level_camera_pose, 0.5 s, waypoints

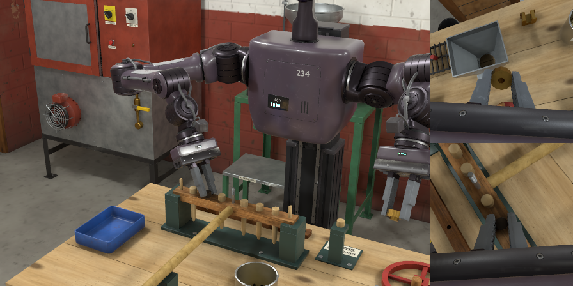R -16 648 1256, 31 82 -48, -84 0 -55, 17. L 339 534 948, -27 82 -50, -66 22 71, 27. Base. Camera 1631, 0 38 92, 100 0 0
R496662564531582452416500445017 L585633487473582450434522571027 B500500500

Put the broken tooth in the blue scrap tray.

R496659564531582452416500445000 L585633487473582450434522571000
